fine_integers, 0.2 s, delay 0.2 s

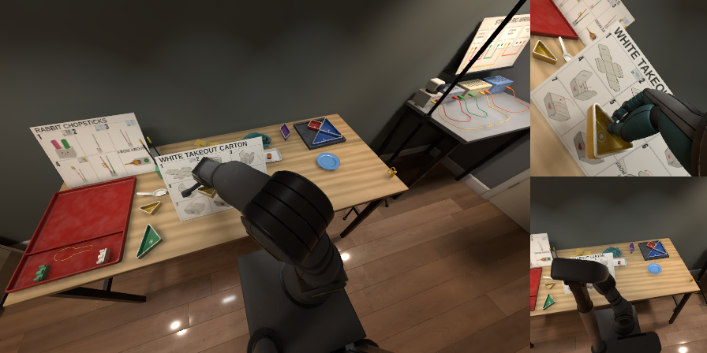R 437 239 200, 0 0 -100, 98 21 0, 0, tips 13 34 104, 18 44 105, 2 43 105. Base. Camera 11 139 748, 59 -17 -79, -27 -96 0
43727,23934,20024,19767,24415,91,0,1315,3394,10388,1780,4422,10477,210,4337,10493,0,0,0

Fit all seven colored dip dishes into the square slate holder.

45278,14479,25410,15441,27381,87,0,1777,6545,8552,1608,2491,9439,432,3214,9863,-22,25,-1
